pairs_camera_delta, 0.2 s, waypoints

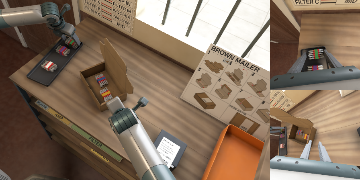R -67 81 861, -15 -5 99, 51 85 12, 30. L -350 -273 1161, 5 23 97, 92 37 -14, 79. Base. Camera 888, 10 -55 -83

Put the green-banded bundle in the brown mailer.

R: position x=+0 y=+0 z=+0 | L: position x=-7 y=+0 z=+6 rotation rx=+0.1 ry=-0.1 rz=-0.1 grip=-1 | base forward=+0 left=+0 turn_left=+0.0
